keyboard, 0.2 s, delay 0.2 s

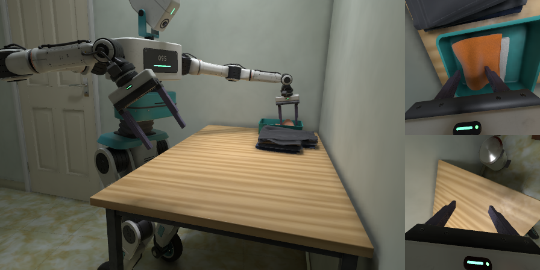R -99 160 712, 56 83 -4, -83 56 6, 100. L 518 273 1577, 17 98 9, -94 14 31, 74. Base. Camera 1120, 0 22 98, 100 -2 0

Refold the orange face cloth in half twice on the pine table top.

L> f2
